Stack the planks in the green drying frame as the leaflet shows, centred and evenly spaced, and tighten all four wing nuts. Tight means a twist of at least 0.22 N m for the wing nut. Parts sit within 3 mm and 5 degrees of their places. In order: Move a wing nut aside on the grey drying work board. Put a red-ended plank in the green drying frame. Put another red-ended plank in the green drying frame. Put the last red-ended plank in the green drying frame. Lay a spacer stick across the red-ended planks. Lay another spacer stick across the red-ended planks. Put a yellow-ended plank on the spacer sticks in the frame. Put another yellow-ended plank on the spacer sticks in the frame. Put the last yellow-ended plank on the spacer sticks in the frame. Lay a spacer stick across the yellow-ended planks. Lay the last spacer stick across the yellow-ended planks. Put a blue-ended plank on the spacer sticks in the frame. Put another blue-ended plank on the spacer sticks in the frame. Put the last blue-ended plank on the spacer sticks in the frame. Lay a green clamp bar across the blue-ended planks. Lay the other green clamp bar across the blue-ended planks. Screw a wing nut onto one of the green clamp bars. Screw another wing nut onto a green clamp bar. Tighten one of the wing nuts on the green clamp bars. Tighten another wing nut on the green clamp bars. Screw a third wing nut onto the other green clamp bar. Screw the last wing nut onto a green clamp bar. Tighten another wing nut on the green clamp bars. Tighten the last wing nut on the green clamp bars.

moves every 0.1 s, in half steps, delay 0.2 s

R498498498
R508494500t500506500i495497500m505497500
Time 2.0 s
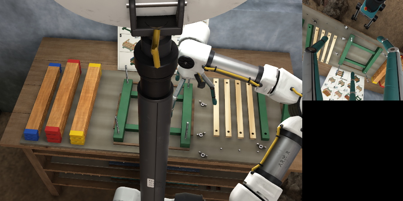C554 R530747432500600500402500520175t500404700i583548700m417548700e604691382

R526490505t500512500i490494500m510494500
R550494512t500512500i490494500m510494500
R573506519500502500500t500511500i491495500m509495500
R575538519500504500500t500511500i490495500m510495500
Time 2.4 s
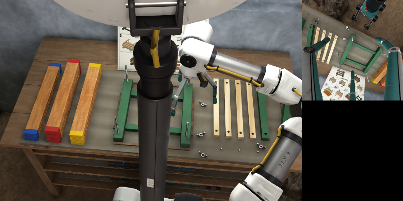C554 R533747433500600500402500520160t500413700i575543700m425543700e605691381

R563574517t500511500i490495500m509495500e547546480
R542606510500504498500t500511500i491495500m509495500
R526620507t500511500i491494500m509494500
R516624503502504498500t500511500i491494500m509494500
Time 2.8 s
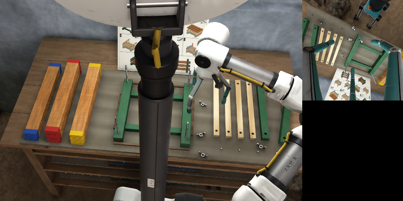C554 R545755436499600500402499522133t500428700i563537700m437537700e613697378

R510626502t500511500i490494500m510494500e524562501
R508626500502504500500t500511500i490494500m510495500
R504626500500504500500t500511500i490494500m510495500
R502624498500504500500t500511500i490494500m510494500
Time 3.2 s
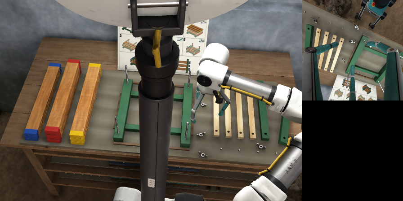C554 R549778437500600500403500524105t500442700i551529700m448530700e618707378

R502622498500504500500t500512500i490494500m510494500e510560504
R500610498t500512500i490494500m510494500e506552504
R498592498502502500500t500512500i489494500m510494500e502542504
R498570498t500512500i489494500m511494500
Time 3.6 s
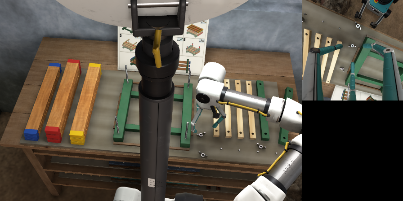C554 R550800438500600499404500526075t500457700i539522700m461523700e619718379

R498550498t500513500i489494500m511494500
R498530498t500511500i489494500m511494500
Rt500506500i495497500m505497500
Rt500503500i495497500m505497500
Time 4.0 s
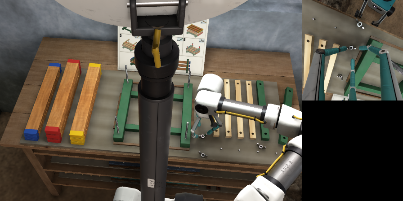C554 R550813437500600500404500527044t500474700i525514700m474515700e619725380

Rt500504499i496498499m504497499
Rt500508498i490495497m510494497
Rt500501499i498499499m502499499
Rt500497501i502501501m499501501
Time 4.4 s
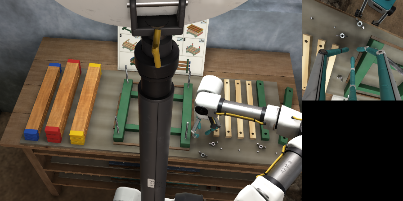C554 R550814437500600500404500527029t500480699i518510699m481511699e620726380

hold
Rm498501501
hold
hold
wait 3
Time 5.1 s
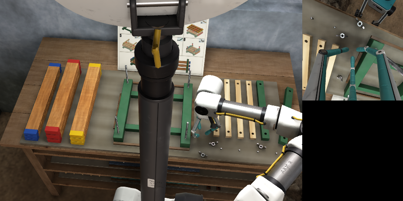C554 R549813437500600500404500527029t500479700i518511700m482511700e620726380

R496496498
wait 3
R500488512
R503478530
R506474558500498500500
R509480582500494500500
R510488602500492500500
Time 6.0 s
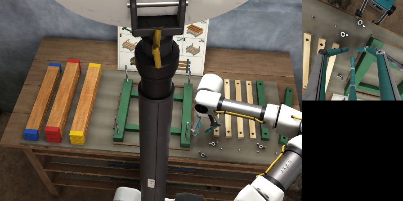C554 R550812440500600500404500527029t500479700i518511700m482511700e619725381

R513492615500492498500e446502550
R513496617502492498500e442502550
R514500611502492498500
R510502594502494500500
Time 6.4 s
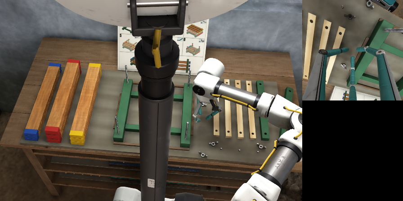C554 R552810456500600499403500523029t500479700i518511700m482511700e612725388

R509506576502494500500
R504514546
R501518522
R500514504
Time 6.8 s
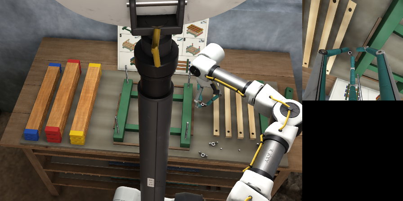C554 R554810474500600499402500519029t500479700i518511700m482511700e601727396

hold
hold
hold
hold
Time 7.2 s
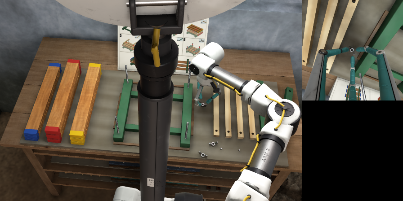C554 R555813477500600500402500518029t500479700i518511700m482511700e599729397

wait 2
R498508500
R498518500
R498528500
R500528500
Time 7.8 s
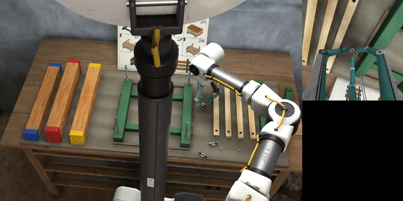C554 R555814477500600500402500518029t500479700i518511700m482511700e599729397

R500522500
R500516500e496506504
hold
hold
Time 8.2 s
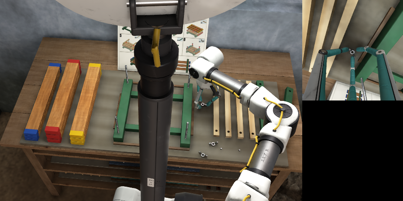C554 R555819478500600500402500518029t500479700i518511700m482511700e599732397

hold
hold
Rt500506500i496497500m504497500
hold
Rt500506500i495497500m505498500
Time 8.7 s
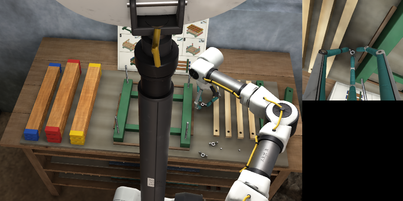C554 R555820478500600500402500518029t500479700i518511700m482510700e599731398

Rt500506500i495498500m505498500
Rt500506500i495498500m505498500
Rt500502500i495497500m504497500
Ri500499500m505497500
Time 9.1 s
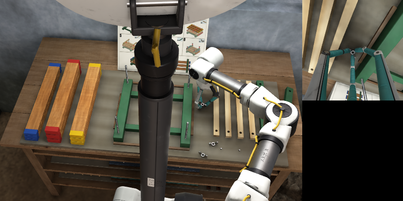C554 R555820478500600500402500518015t500487700i513508700m488507700e599731398

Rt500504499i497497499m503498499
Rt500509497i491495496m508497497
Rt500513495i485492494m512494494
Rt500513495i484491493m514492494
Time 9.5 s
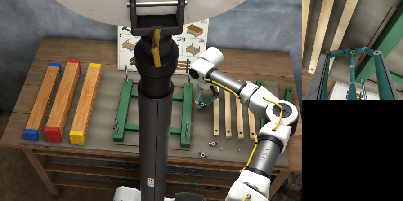C554 R555820478500600500402500518013t500488700i513507700m490506700e599731398

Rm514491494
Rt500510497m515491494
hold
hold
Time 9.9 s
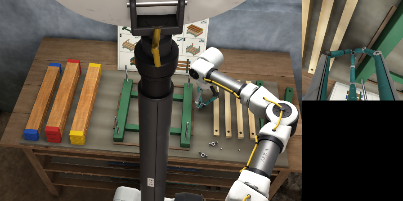C554 R555820478500600500402500518010t500491699i511507699m489506700e599731398

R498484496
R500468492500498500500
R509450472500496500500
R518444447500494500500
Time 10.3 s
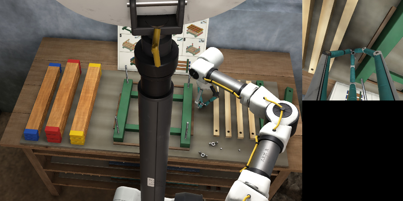C554 R555819478500600500402500518010t500490699i511507699m489506700e599731398

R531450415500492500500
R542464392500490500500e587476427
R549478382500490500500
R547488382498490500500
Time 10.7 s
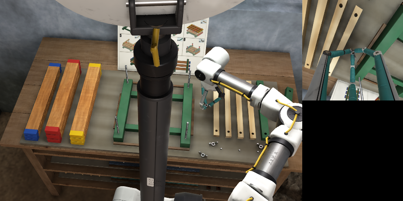C554 R559810468500600501401500514010t500490699i511507699m489506700e607727392

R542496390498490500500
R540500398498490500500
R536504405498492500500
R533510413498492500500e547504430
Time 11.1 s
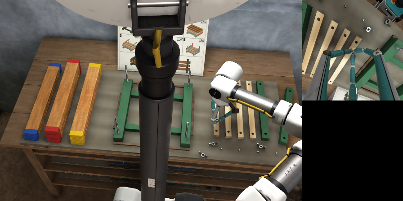C554 R568809447500600501400500508010t500490699i511507699m489506700e623725376

R527516423498494500500i485492494m516492493
R525520435498494500500
R518524447498494500500
R514530459
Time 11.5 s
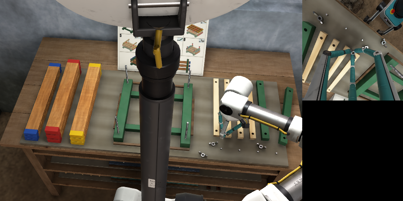C554 R574811433500600501400500503010t500490699i511507699m490506699e632726363

R507532474498496500500
R505530486
R500524494
R498516498
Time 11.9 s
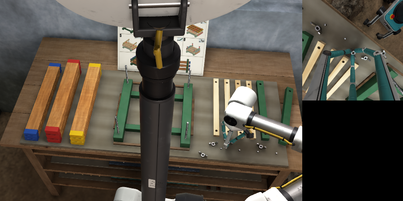C554 R577816426500600500400500501010t500490699i511507699m490506699e635728357

R498508498
hold
hold
hold
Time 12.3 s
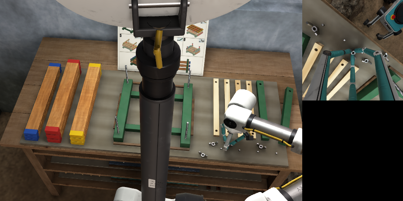C554 R577820425500600499400500500010t500490699i511507699m490506699e635730357

Rt500508498i488495496m512494496
R498494498t500503499i496498499m504498499
Rt500499500i501500500m499500500
Ri501500500m499501500
R496486500t500498500i501500500m499501500
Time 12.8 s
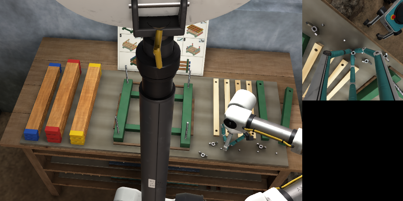C554 R577820425500600499400500500011t500490699i511507700m489506700e635730357

R496474500t500498500i502501500m498501500
R496452500t500493499i505503499m495503499
R498432498t500492500i506503500m495503500e504472488
R498410498i503501500m496502500e505462486
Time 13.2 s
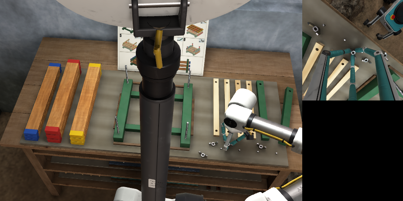C554 R577818426500600500400500500016t500488700i513508700m487507700e635730357

R498396498e502458488
R498394498e500458490
R498402500
R498418500500500500500
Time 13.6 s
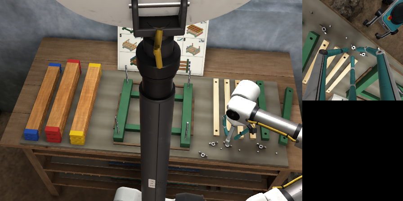C554 R577804425500600500400500500028t500480699i518510700m482510700e636724355

R496440498
R496464498
hold
hold
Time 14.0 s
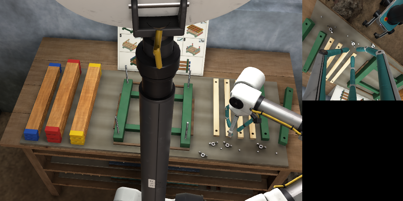C554 R577789426499600500400499500028t500480699i518510700m482510700e635718354

hold
hold
B502506501
B506516503
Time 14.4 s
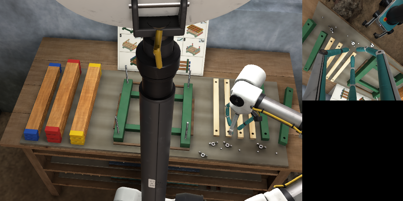C554 R577787426499600500400499500028t500480699i518510700m482510700e635717355

R494498502500500498500 B510528505
B513539507
B516548509
B518555511
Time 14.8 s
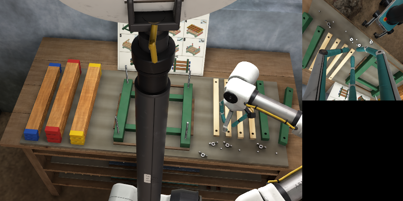C554 R570788431499600500400499499028t500480699i518510700m482510700e629717360

B520559512
B521561512
B521561512
R502498496 B520560511
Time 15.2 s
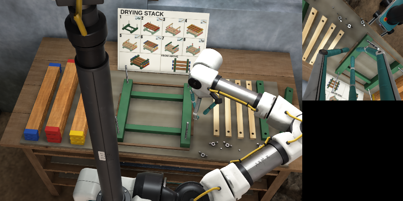C554 R542787446500600500400500496028t500480699i518510700m482510700e606716377

B519556511
B517549510
B514541508
B511531506
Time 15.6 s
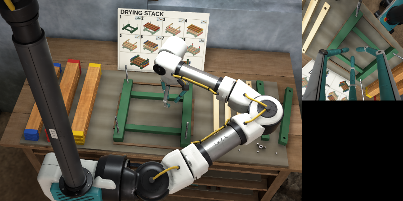C554 R514787460500600500400500493028t500480699i518510700m482510700e581717393

B507520504
B503509502
hold
hold
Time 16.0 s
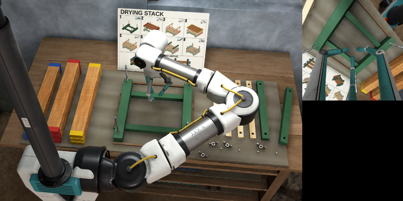C554 R501787467500600500400500491028t500480699i518510700m482510700e567717401

hold
hold
R492496499
hold
